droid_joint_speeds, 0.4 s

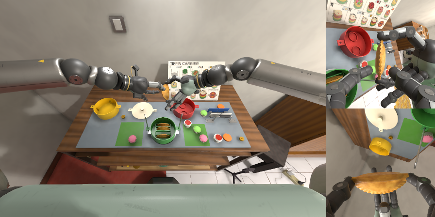R joints 92 55 -93 117 -33 11 -36, 538 -25 307, 21 80 -57, -92 -4 -39, 80, tips 0 -50 145, 23 88 139, 0 48 146, -23 92 138. L joints 111 54 -113 126 -21 -1 -116, 523 19 331, 34 -76 -55, -30 -64 70, 25, tips 0 22 145, 23 -101 131, 0 -20 147, -23 -102 129. Torso joints 796. Base. Head 0 52. Camera 130 0 695, 61 0 -79, 0 -100 0

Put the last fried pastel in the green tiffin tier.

[0.00, 0.00, 0.00, 0.00, 0.00, 0.00, 0.00, 0.48, 0.000, 0.000, 0.000, 0.000, 0.000, 0.000, 0.000, 0.000, 0.000, 0.000, 0.000, 0.000, -0.07, -0.08, 0.00, -0.05, 0.06, -0.04, -0.01, 0.80, 0.000, 0.000, 0.000, 0.000, 0.000, 0.000, 0.000, 0.000, 0.000, 0.000, 0.000, 0.000, 0.000, 0.000, 0.000, 0.000, 0.00, 0.00]
